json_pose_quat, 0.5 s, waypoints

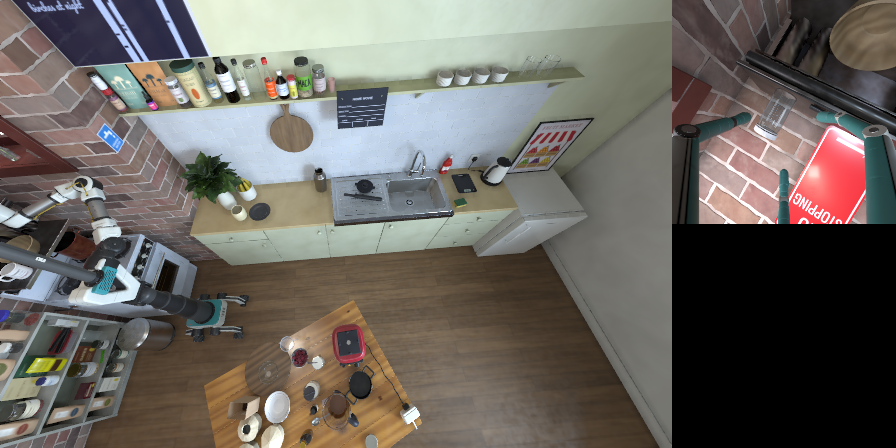R 721 -399 725, 94 -22 -26, 23 97 0, 113, tips 0 -63 199, 54 31 199, -55 31 200. Base. Camera -1267 406 1698, 0 -50 -87, -100 7 -4
{"arm": {"position": [0.721, -0.399, 0.725], "rotation": [0.605, 0.093, 0.788, -0.070], "gripper": 0.113, "thumb": [0.000, -0.063, 0.199], "index": [0.054, 0.031, 0.199], "middle": [-0.055, 0.031, 0.200]}, "base": [0.000, 0.000, 0.000]}

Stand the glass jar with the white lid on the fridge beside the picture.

{"arm": {"position": [0.760, -0.409, 0.719], "rotation": [0.606, 0.093, 0.787, -0.070], "index": [0.055, 0.031, 0.199], "middle": [-0.054, 0.031, 0.199]}}
